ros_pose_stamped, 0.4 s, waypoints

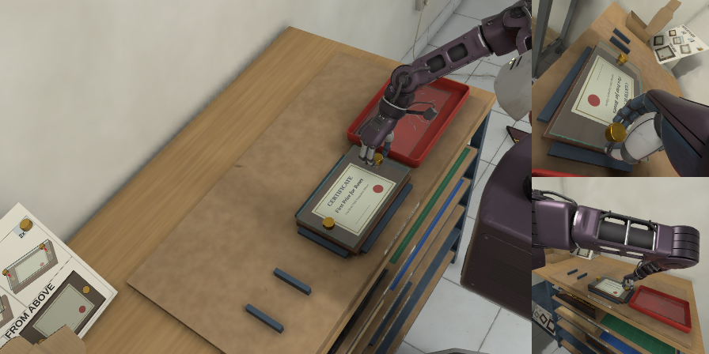R 435 -255 70, 0 0 -100, 32 95 0, 26, tips 13 21 105, 19 59 105, 5 58 106, -9 36 47, -18 35 43. Base. Camera 17 500 1089, 47 -43 -77, -79 -59 -15
pose: {position: {x: 0.4352, y: -0.2545, z: 0.0704}, orientation: {x: 0.162, y: 0.987, z: -0.001, w: 0.001}}
gripper: {position: 0.0256}
thumb: {thumb_x: 0.0130, thumb_y: 0.0207, thumb_z: 0.1047}
index: {index_x: 0.0195, index_y: 0.0594, index_z: 0.1053}
middle: {middle_x: 0.0047, middle_y: 0.0583, middle_z: 0.1058}
ring: {ring_x: -0.0086, ring_y: 0.0364, ring_z: 0.0472}
little: {little_x: -0.0182, little_y: 0.0349, little_z: 0.0429}
base: {forward: 0.0000, left: 0.0000, turn_left: 0.000}

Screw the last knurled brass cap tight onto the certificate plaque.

pose: {position: {x: 0.4362, y: -0.2529, z: 0.0706}, orientation: {x: -0.281, y: 0.960, z: 0.002, w: 0.000}}
gripper: {position: 0.0342}
thumb: {thumb_x: 0.0131, thumb_y: 0.0156, thumb_z: 0.1048}
index: {index_x: 0.0199, index_y: 0.0612, index_z: 0.1054}
middle: {middle_x: 0.0048, middle_y: 0.0632, middle_z: 0.1058}
ring: {ring_x: -0.0085, ring_y: 0.0338, ring_z: 0.0536}
little: {little_x: -0.0182, little_y: 0.0327, little_z: 0.0472}
base: {forward: 0.0007, left: 0.0002, turn_left: 0.000}
